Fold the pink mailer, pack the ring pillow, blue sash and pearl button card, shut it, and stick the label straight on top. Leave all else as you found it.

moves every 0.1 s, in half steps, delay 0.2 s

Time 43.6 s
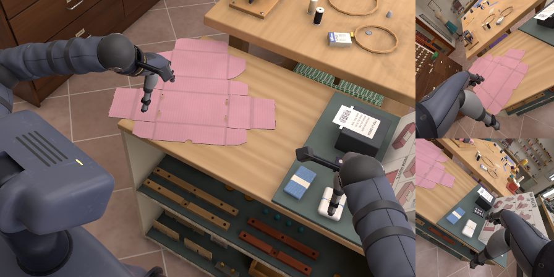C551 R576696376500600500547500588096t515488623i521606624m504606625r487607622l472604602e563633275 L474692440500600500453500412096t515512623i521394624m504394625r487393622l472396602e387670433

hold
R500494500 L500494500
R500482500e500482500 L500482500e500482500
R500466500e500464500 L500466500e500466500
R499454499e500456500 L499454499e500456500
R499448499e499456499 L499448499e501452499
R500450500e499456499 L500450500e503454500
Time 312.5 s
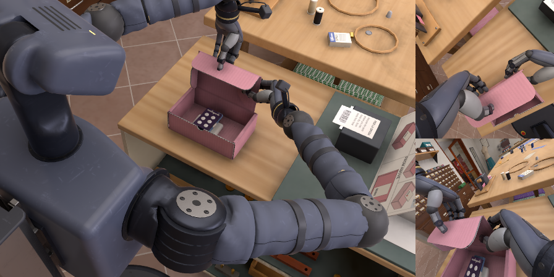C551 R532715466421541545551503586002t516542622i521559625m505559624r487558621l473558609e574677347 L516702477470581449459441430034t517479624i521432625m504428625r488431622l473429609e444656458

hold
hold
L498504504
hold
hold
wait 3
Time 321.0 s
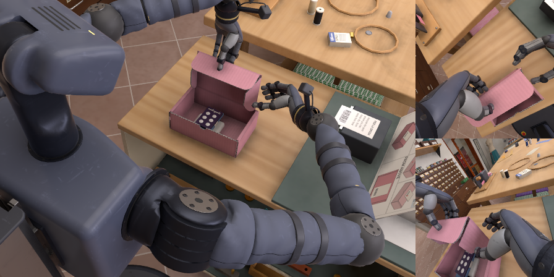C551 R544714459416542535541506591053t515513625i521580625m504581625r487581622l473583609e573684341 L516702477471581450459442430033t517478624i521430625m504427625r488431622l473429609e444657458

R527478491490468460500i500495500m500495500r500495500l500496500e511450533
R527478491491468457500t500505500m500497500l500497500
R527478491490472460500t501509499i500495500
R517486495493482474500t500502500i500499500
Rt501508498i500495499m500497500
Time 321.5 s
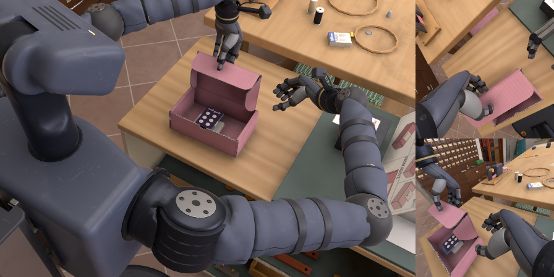C551 R553710454429570507514504599042t515518625i521575625m504575625r487575622l473578609e575675346 L516702477471581450459442430033t517478624i521430625m504427625r488431622l473429609e444657458

Rt500497500i500502500m500499500
hold
hold
R499500501
R497500503
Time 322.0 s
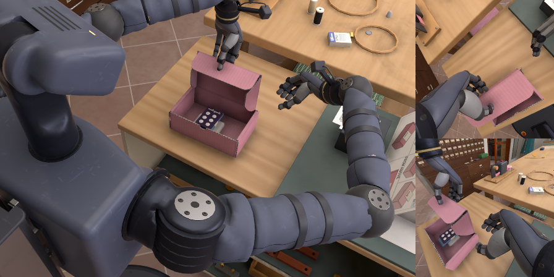C551 R555709453434575502509506599039t515520624i521574625m504574625r487575622l473577609e575672349 L516702477470581450459442430033t517478624i521430625m504427625r488431622l473429609e444657458

hold
hold
hold
L500502503504498499500
L500500503506498497500
L500500503506496497500
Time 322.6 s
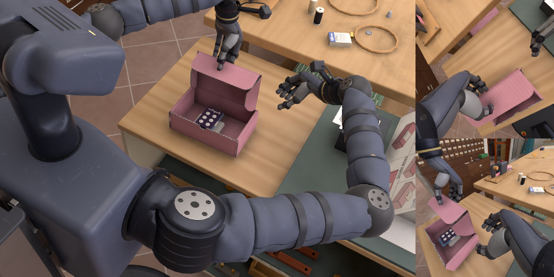C551 R554709453434575502509506599040t515520624i521574625m504574625r487575622l473577609e575672349 L516702477471581450459442430033t517478624i521430625m504427625r488431622l473429609e444657458

L500502503507496496500
L500502503507496496500
L499502501506498497500
L499502501504498499500
L500502503
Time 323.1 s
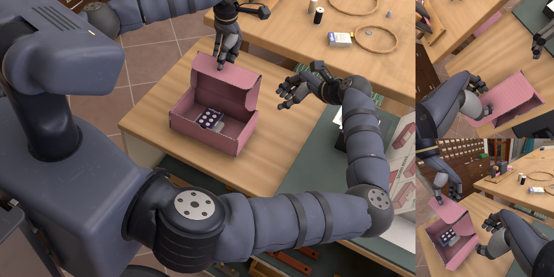C551 R554709453434575502509506599040t515520624i521574625m504574625r487575622l473577609e575672349 L516702477474584453459446426033t515477624i521430625m504427625r488431622l473429609e441657460

hold
hold
hold
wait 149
R475522479499524499500
R451544458499546496500
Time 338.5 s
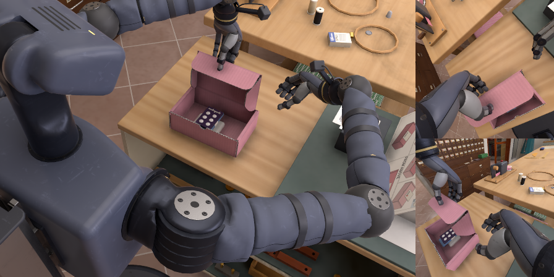C551 R554709453434575502509506599040t515520624i521574625m504574625r487575622l473577609e575672349 L516702477475584453460446426033t515477624i521430625m504427625r488431622l473429609e441657460

R444542451500546497500
R452532460500536500500
R458532468500532500500 Lt500495500i500502500m500501500r500502500l500502500
R456538478500530500500
R452542487500526500500
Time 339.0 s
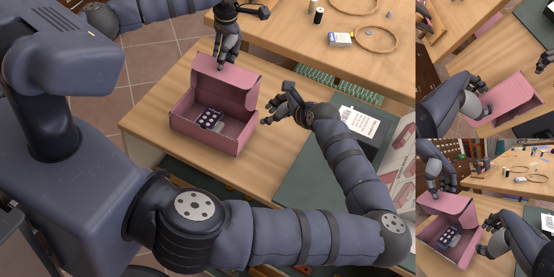C551 R544717445439576521540506592040t515520624i521575625m504574625r487575622l473577609e578669334 L516702477475585453460447426033t515477624i521431625m504427625r488431622l473429609e441657460

R462540497500518500500
R474538507 L499502501504500499500
R487530509 L493502490515500492500
R494522505e498504510 L484504474528500486500e436504531
R497514500e500500506 L476506462535500482500t501495499
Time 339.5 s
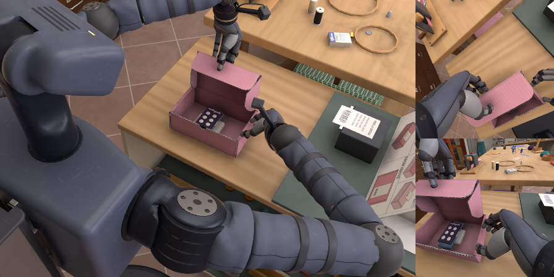C551 R534727443444576533556506582040t515520624i521575625m504574625r487575622l473577609e576676333 L516702477475585454459447425031t515477624i521432625m504428625r488433622l473431609e441657460

R497512500 L472512455542500478500
Rt498500500 L472520452546500477500i500501500
Rt497499501 L474526454546500474500r500501500
L475534455546500474500
Rt496499501 L476540456546500474500t501498500e480526502
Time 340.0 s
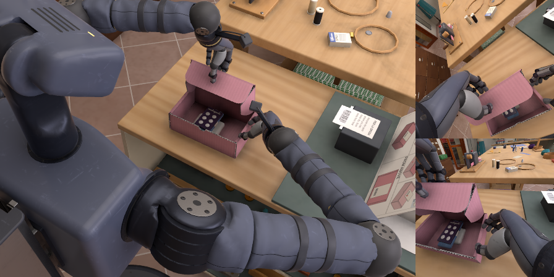C551 R533730443444576533556506583039t517520624i521574625m504574625r487575622l473577609e576677334 L511704467491598485453482414030t515475624i521432625m504428625r488433622l473431609e424659467

L478544461546500474500r500501500e493526498
Rt496498500 L479550465546500474500t501497500
Rt496498500 L484548468541502476500
L494528481525502486500
L500510494
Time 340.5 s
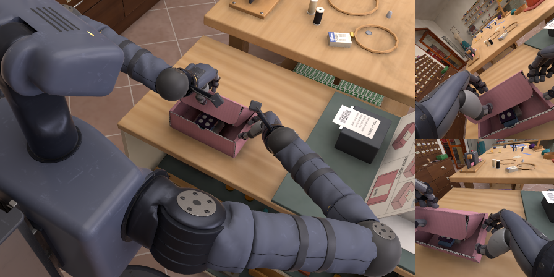C551 R533730443444576533556506583040t516519625i521574625m504574625r487575622l473577609e576677334 L505715457516594531455535418030t514476624i521432625m504428625r488433622l473431609e420669467

Ri501501500 L503504500502500496500
hold
Rt496499500
Lt503496499
L501504501503502497500
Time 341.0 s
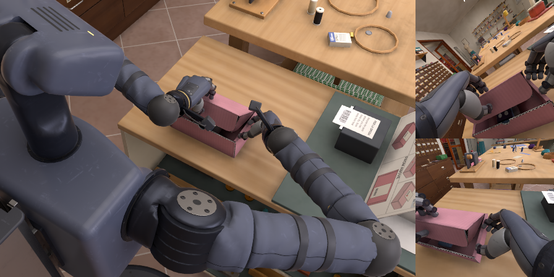C551 R533730443444576533556506582040t516519625i521574625m504574625r487575622l473577609e576677334 L504717455520590538457543421031t513476624i521432625m504428625r488433622l473431609e420670466

Rt495499500 L497518494515500492500
Ri500501501 L495530488526500484500t503496500
L495534486526502481500e518532487
L496530490522502483500e516524488
Rt495499499 L499518496513500491500e510514493
L503506500504500496500e503506497
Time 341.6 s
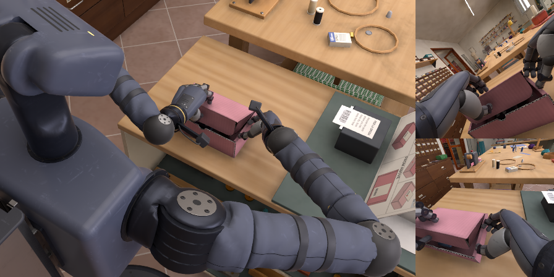C551 R533729443444576533556505582040t516519625i521574626m504574625r487575622l473577609e576677334 L503721454527582551461558428030t514476624i521432625m504428625r488433622l473431609e423675464

Ri500502500
Rt499500500
Rt503501500 L503500500497502500500t502497500
R499508501t504501500i499502500 L501500499490500504500t501499500
R499504501 L502498496483500508500t500501500i500499500m500499500r500499500l500499500
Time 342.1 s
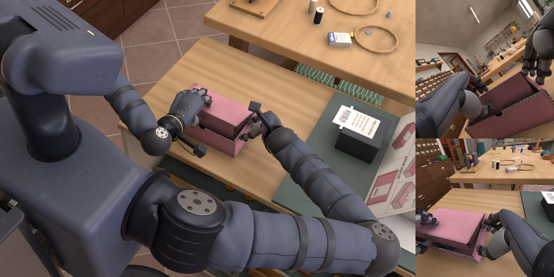C551 R533730443445576534557505582040t511518624i522574625m504574625r487575622l473577609e576677334 L503723453530578555463563432030t514476624i521432625m504428625r488433622l473431609e424677463

Rt503501500i499502500 L500498494480500510500t500502500i500498500m500497500r500498500l500497500
L499498493480500510500t501499500i500500499m500499500r500500499l500499500
Rt500500501 L499500493478500512500t501501500i500499500m500498500r500499500l500498500
L497502494477500510500t500506500i500494500m500495500r500493500l500492500e491490505
Ri500502501 L497502494477500510500t501507500i500492500m500496500r500491500l500490500
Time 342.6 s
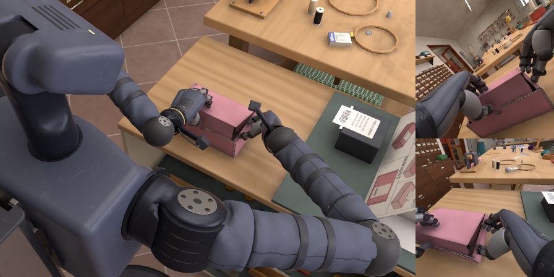C551 R533730443445576533556505582040t515519624i521574625m504574625r487575622l473577609e576677334 L502723452523587544459550423035t514478624i521429625m504426625r487430622l473429609e422676464

Ri500499500 L497504494477500513500i500493500m500497500r500490499
L496512496477500513500i500495500m500499501r500495499
L496518496477500510500i500499500r500499500
L497518497483500508500i500501500
Rt499499500 L497516500i500502500
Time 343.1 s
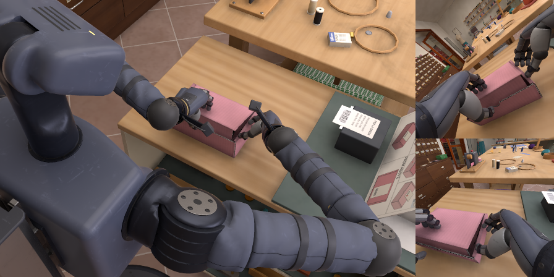C551 R533730443444576533556506582040t516520625i521575625m504574625r487575622l473577609e576677334 L501725449512597522455525415049t515484624i521420625m504420625r487420621l473419609e419675465

L499516499m499503500
L497516497e500502500
L497516497
L499512499m500503499
L500508500
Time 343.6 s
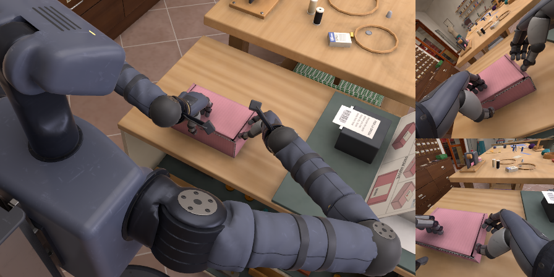C551 R533730443444576533556506582040t516520625i521575625m504574625r487575622l473577609e576677334 L500729448509598517454519413049t515485624i521421625m504420626r487421622l473419609e419676465

Rt498499499
L499502501499500501500
hold
Rt499499500
Rt501500500 L500502500
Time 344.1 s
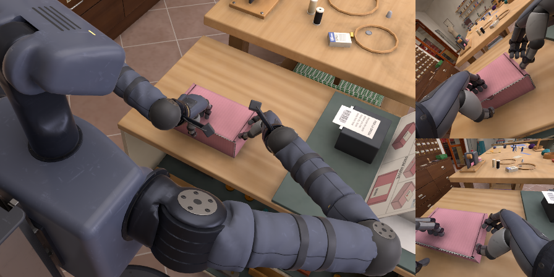C551 R533730443444576533556506582040t515519624i521574625m504574625r487575622l473577609e576677334 L500731448509598517454519413048t515485624i521421625m504422625r487421622l473419609e419677465

R499500499t501500501 L500496500
R503490494500502500500i501500501 L499472501
R509476492500504500500 L494452511500502500500t500496500i500504500m500504500r500504500l499504500
R510468491500504500500 L475454531496512504500t501493500i500503500m500501500e448458520
R512468489500506494500t500506500i500495500m500496501r500495500l500496500 L455464552491522505500t501482497i500509499m500503499r500506500l500505500e410448523
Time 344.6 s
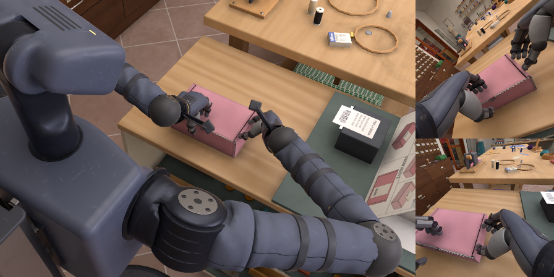C551 R534727442445577534558505582040t515519625i521575626m504574625r487575622l473577609e577676332 L500725449509598517453519414046t515484624i521422625m504424625r487422622l473420609e418674466

R526476490504514475500m500496500 L443470565490526507500t500496500i500504500m500504500r500505500l500505500
R540486488508520458500t500503499i499496499m501500500l500496500 L440474571488526508500t499498501i500504501m500505501r500505500l500505500
R547490487512524451500t501510498i499493498m500498499l500498500 L440476571488526508500t499502502i500502501m500503501r500505500l500505500
R550490487512526448500t500501500i500499500m500499500 L442474570490526507500t500494500i500508500m500507500r500505500l500505500
R550490487512524448500 L442474570491526508500t500495500i500506500m500505500r500505500l500505500
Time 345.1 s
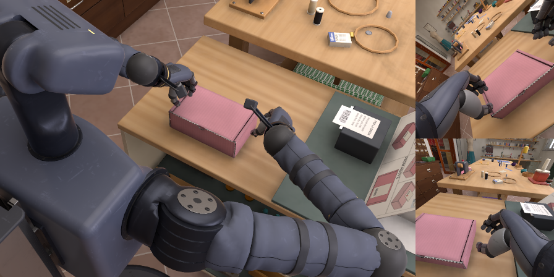C551 R542722440467585542566489574032t515524624i521569625m504571625r487570622l473573609e577675329 L487718464505600507436508424032t515476624i521429626m504429625r488429622l472427609e396664470

R549492488512524448500t500496501 L448478564491524508500t500495500i500506500m500505500r500505500l500505500e431468484
R547494489512524448500 L470486538494514503500t500497500i500504500m500505500r500505500l500505500e464476490
R547496489512524448500t500499500e495518510 Lt501491497i500506498m500503499l500503500e489492497
R550498489509526448500e491526522 Lt502480493i500511496m500506498
R551500494509526448500e489532526 Lt500496499i500503500m500501500
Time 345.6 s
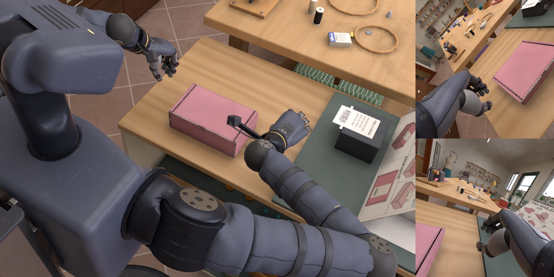C551 R557719437520582554566448555030t515525624i521569626m504570625r487570622l473572609e575681329 L475713478501600500423500437017t515469624i521437626m504437625r488437622l473435609e375656466

R548508499511524450500 Lt500493498i500504499m500502499
R546510509510520455500 Lt501490496i500506498m501503499
R546514515505512473500 Lt499509503i500495501m500499501
R549518521 L500500500
R550522528 Li500494502
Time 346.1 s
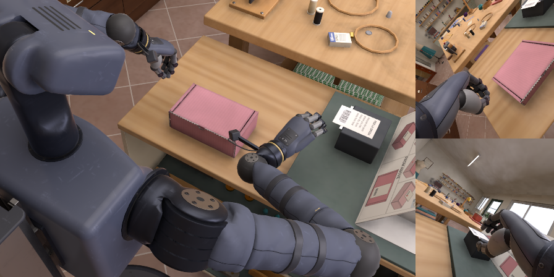C551 R573720437563558551546419537030t515524624i521569626m504570625r487570622l473572609e572689335 L475713478501600500423500437000t516455620i521445623m504441623r488438622l473435609e375657466

R547526533e498500521
R547528536e496502525
R541524533e493506522
R523514519e495504515
hold
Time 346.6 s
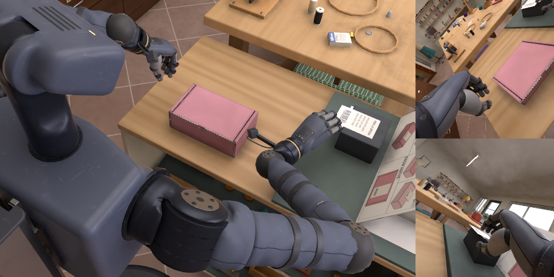C551 R586726445564558551545418536030t515524624i521569626m504570625r487570622l473572609e571690340 L475713478500600500423500437014t515468624i521438625m504439625r488438622l473435609e375657466

hold
hold
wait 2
R501500499
R503500497
hold
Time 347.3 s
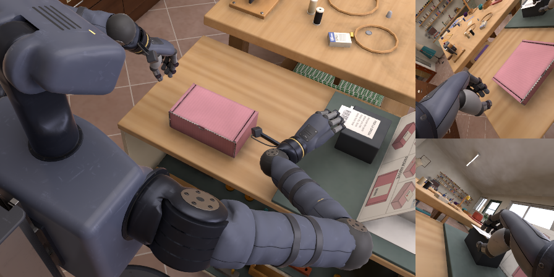C551 R588727446564558551545418536030t515524624i521569626m504570625r487570622l473572609e570690342 L475713478500600500423500437014t515468624i521438625m504439625r488438622l473435609e375656466

hold
R501500501
R510500508
R519500515
R523500519
R522500521
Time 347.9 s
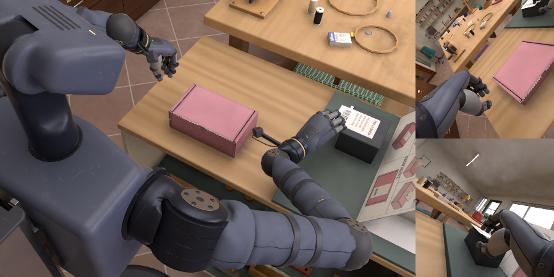C551 R589727447564558551545418536030t515524624i521569626m504570625r487570622l473572609e570690342 L475713478500600500423500437014t515468624i521438625m504439625r488438622l473435609e375656466

R523500519
R522500518
R512500510
hold
R500500500
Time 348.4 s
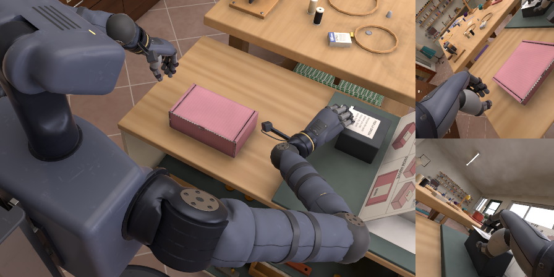C551 R595728452564558551545418536030t515524624i521569626m504570625r487570622l473572609e570690345 L475713478500600500423500437014t515468624i521438625m504439625r488438622l473435609e375656466

Rt500504500i500494500m500496500r500495500l500496500
Rt500505500m500495500r500494500l500495500
Rt500505500i500493499r500494500l500495500
Rt500504500i500493499m500495500r500494500l500495500
Rt500504500i500494500m500495500r500494500l500495500
Rt500504500m500495500r500494500l500495500
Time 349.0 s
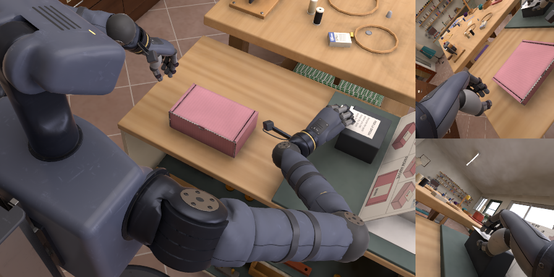C551 R596728452564558551545418536021t515529624i521563626m504565625r487565622l472568609e570690345 L475713478500600500423500437014t515468624i521438625m504439625r488438622l473435609e375656466

Rt500504500i500495500m500495500r500494500l500495500
Rt500504500i500494500m500495500r500494500l500495500
Rt500504500i500498500m500495500r500494500l500494500
Rt500505500i500500499m500495500r500495499l500494500
Rt500505500m500495500r500498499l500495500
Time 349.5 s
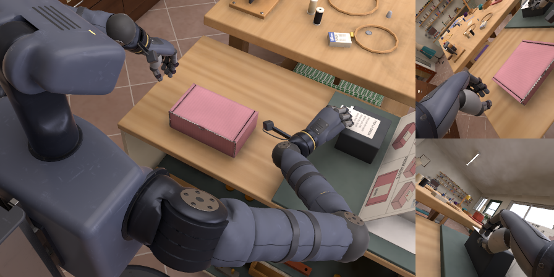C551 R596728452564558551545418536008t515534624i521556626m504558625r487556622l472560609e570690345 L475713478500600500423500437014t515468624i521438625m504439625r488438622l473435609e375656466

Rt500503499i500498499m500499499r501498499l500496500
Rt500505498i499495499m500498498r501498499l500496500
Rt501507497i499494499m500497497
hold
Rm500497499
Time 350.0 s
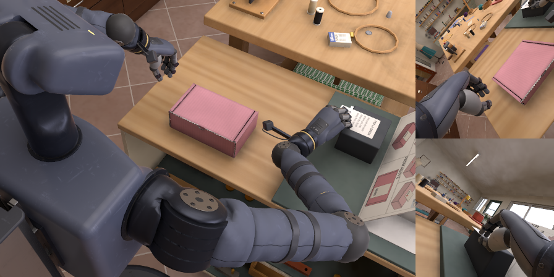C551 R596727452564557551545418536003t515537624i521554625m504556625r487554622l472552610e570690345 L475713478500600500423500437014t515468624i521438625m504439625r488438622l473435609e375656466

R500502500t501506498i500495498m501497499r500497499
R497492503t501507498
R493478504
R487464506r501497499e507484505
R480454510r501497499e507482507
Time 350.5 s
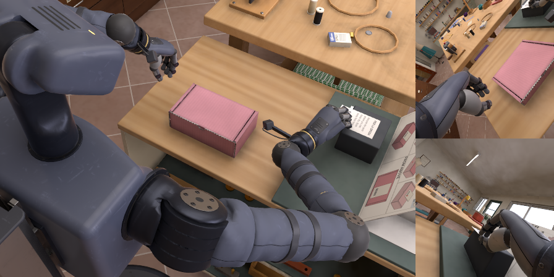C551 R596727453564557551545418536000t515539623i521553625m504554625r487553622l472551609e570690345 L475713478500600500423500437014t515468624i521438625m504439625r488438622l473435609e375656466

R480446510e507482507
R483444511i499495498r500499500e507482507
R484440512e507482507
R483438511e505482509
R483438511r500498499e505480509
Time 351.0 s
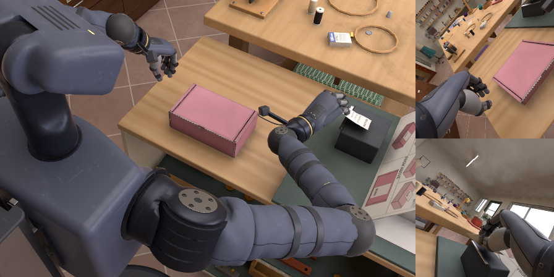C551 R591714455564558551545418536000t515540623i521552625m505553624r488551621l472551609e572685346 L475713478500600500423500437014t515468624i521438625m504438625r488438622l473435609e375657466

R484446509e504482510
R490468507
Rr500499500
hold
hold
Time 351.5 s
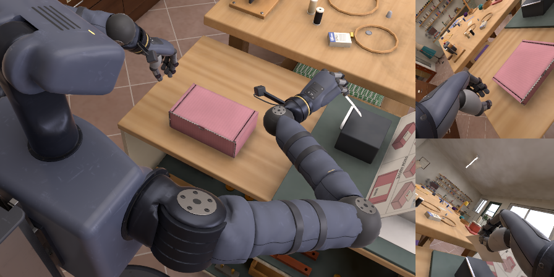C551 R587700458564558551545418536000t515540623i520552625m505553624r487550621l472551609e573681349 L475713478500600500423500437014t515468624i521438625m504438625r488438622l473435609e375656466

R480492499489486521500
R459484497478472542500
R451480496474466548500
R449484498472464550500e518446475
R446484500472464550500e515444484
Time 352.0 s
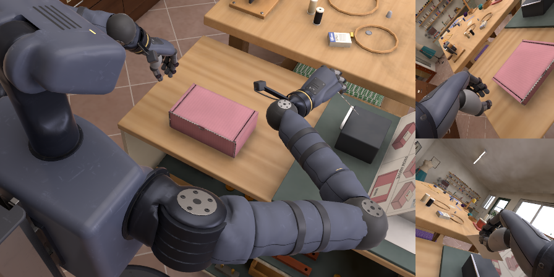C551 R583699458549570551552429547000t515540623i520552625m505553624r487551622l472551609e575677345 L475713478500600500423500437014t515468624i521438625m504438625r488438622l473435609e375656466

R442488502474464548500
R435490500487458545500
R425494498501452540500
R417498495511448536500
R411504495517446533500
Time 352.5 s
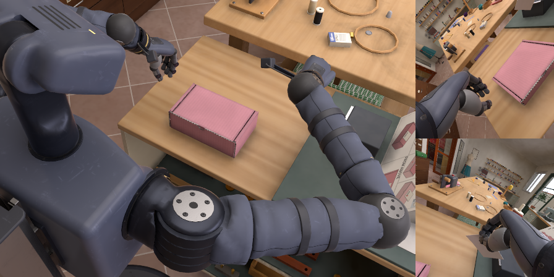C551 R565697458496591542553467578000t515540623i520552625m505553624r487551622l472551609e578665340 L475713478500600500423500437014t515468624i521438625m504438625r488438622l473435609e375656466

R414508495524452532500i500494498
R421510496530462530500
R434514496536478527500e492546488
R442516496540494526500
R445518493541500524500
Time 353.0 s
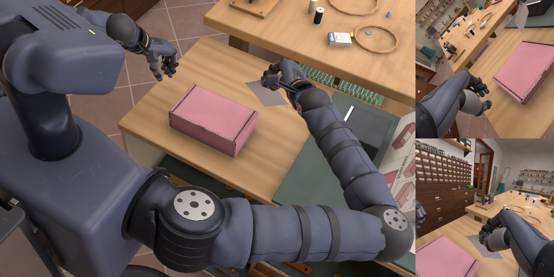C551 R539696457449572547524460588000t515540623i521552625m505553624r487551622l472551609e578671335 L475713478500600500423500437014t515468624i521438625m504438625r488438622l473435609e375656466

R445518493543500526500
R446522495544502527500
R452526495541502524500 L512506508501488501500
R462532497533502518500 L532516520501470501500
R476536498519502512500 L547522525500458500500
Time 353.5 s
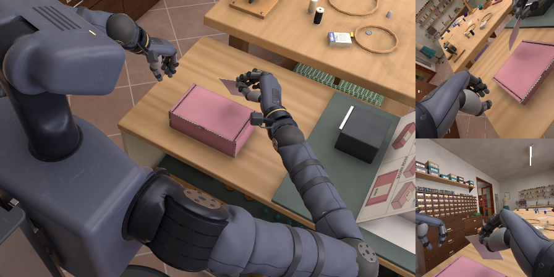C551 R524699456436535568536435567000t515540623i521552625m505553624r487551622l472551609e567698332 L475713478500600500423500436014t515468624i521438625m504438625r488438622l473435609e377657467

R489538499 L551524526500454500500e581512515
R497528500501500501500 L537516520500464500500
L515506508
hold
hold
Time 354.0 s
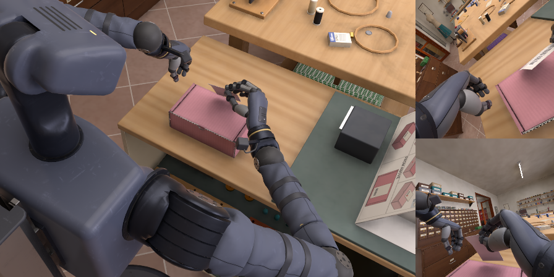C551 R520706456434522572541430558000t515540623i521552625m505553624r487551622l472551609e563704333 L486718483500600499448499415014t515468624i521438625m504438625r488438622l473435609e392659470

hold
hold
R500506497506508503500t502505499
R499512496510514505500
R499516499507512505500
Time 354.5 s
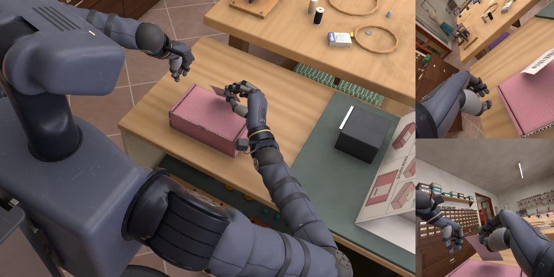C551 R520706456435521573542430558000t515540623i521552625m505553624r487551622l472551609e562705333 L486718483500600500449500414014t515468624i521438625m504438625r488438622l473435609e392660470

R499516499501504499500
R495518491501492486500i500495498l500499500 L501500501
R492520483500484473500
R491522478500480467500
R490524480500480467500
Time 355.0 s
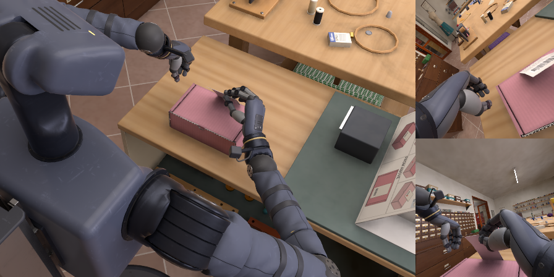C551 R519711455438521575539425554000t515540624i521552625m505553624r487551622l472550609e562705332 L486718484500600500449500414014t515468624i521438625m504438625r488438622l473435609e392660470

R489524483500480467500
R489526485499480469500
R491524487499482469500
R492524488498482472500
R495522491498484474500
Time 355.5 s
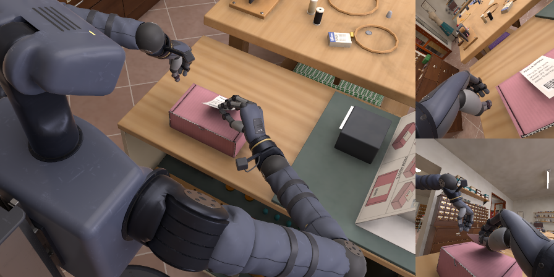C551 R516718450434539564509419558000t516540624i522552625m505553624r487551622l472550609e568696335 L486718484500600500449500414014t515468624i521438625m504438625r488438622l473435609e392660470

R496520493500486476500
hold
R499504499499496496500
hold
hold
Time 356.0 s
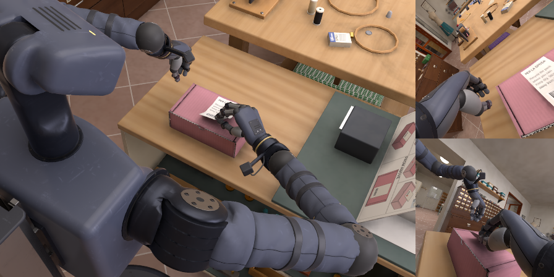C551 R515724447437554556484420558000t516540624i522552625m505553624r487551622l472550609e572689338 L486718484500600500449500414014t515468624i521438625m504438625r488438622l473435609e392660470

hold
hold
Rt502515494i499490496m500497499r500498499 L532502482
Rt504528486i498483492m500493497r501496499 L567504463
Rt506537478i497477488m500490495r501495498 L584504453
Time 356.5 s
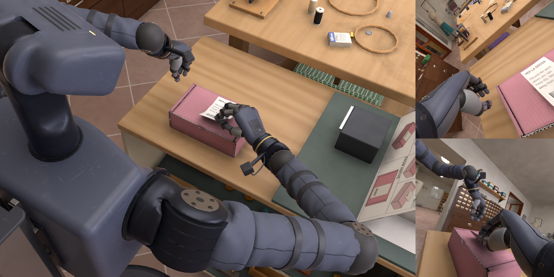C551 R514724447437554555483421558000t516540624i522552625m505553624r487551622l472550609e572688339 L486718484500600500449500414014t515468624i521438625m504438625r488438622l473435609e392660470

L583504454e592502494
Ri498476487r501496498 L580504454
Ri497475487 L577504457
L571510459
Rt505535480 L562514465
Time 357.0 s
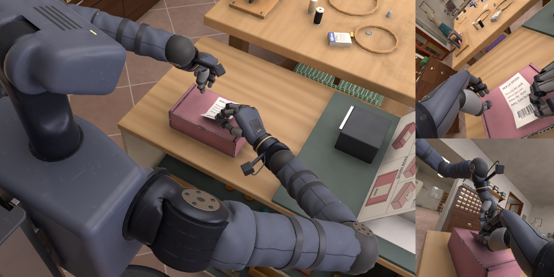C551 R514724447436554555483421558000t516542623i521552625m504551623r488549621l472550609e572688339 L508719471500600500449499414014t515468624i521438625m504438625r488438622l473435609e419662468

L539526478e543512485
L513534491e517514492
L501528499e507512496
L499520501
L500514500
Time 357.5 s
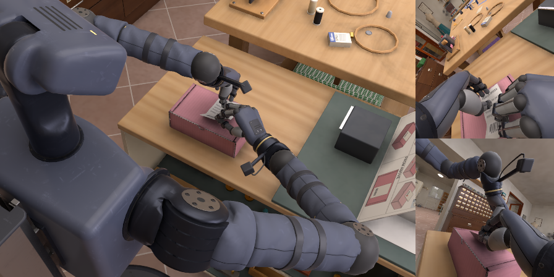C551 R515724447436554555483421558000t516542623i522552625m504550623r488549621l472550609e572688339 L519726464500600500449499414014t515468624i521438625m504438625r488438622l473435609e429666464

Rt503527486i497481490m501493497r500498499 L499512499
Rt501510496i499493497m500498499r500499500 L499508499
Rt500499500i500501500m500501500r500501500l500501500
Rt500498500i500503500m500502500r500502500l500503500 Lt501501500
Rt500497500i500504500m500504500r500504500l500504500
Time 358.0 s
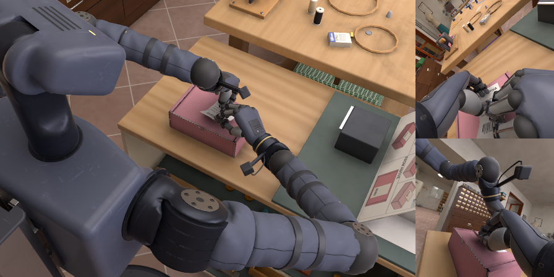C551 R514724447437554555483421558000t516541623i522552625m503551624r488549622l472550609e572688339 L519728464500600500449500414014t515467624i521438625m504438625r488438622l473435609e429667464

Rt500497500i500504500m500505500r500505500l500505500 Lt501502500
Rt500490500i499510500m500510501r500510500l500514500
Rt500489500m500509501r500508499
Rt500489500r500509500l500509500 L500502500
Rt500492501m500503501r500506500l500504500
